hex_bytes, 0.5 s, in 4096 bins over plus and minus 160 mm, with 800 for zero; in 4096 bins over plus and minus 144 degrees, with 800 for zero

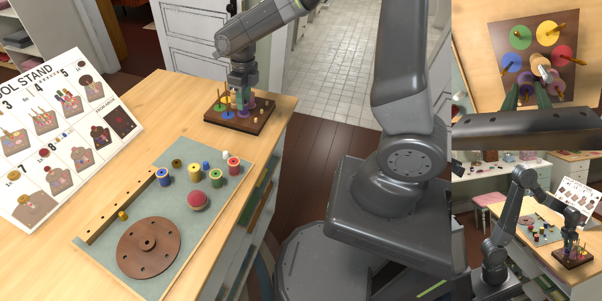R 27 469 675, 0 100 0, 49 0 87, 30. Base. Camera 541, -5 71 70, 100 6 0

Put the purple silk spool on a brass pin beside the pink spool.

7FA80680B7FB8058009AB800800800
